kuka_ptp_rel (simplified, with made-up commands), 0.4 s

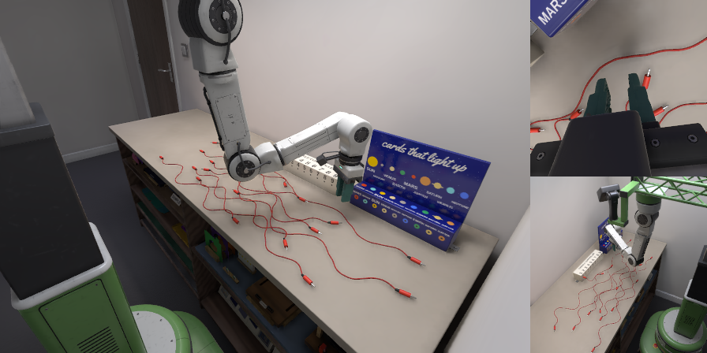R joints 4 3 20 109 -1 -112 2, 651 -206 81, 0 1 -100, -44 -90 -1, 25. Torso joints 585. Base. Camera -31 -606 576, 57 66 -50, 76 -65 0

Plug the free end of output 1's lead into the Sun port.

PTP_REL {A1 10.25, A2 9.97, A3 5.32, A4 -11.54, A5 -4.96, A6 2.61, A7 -8.11}
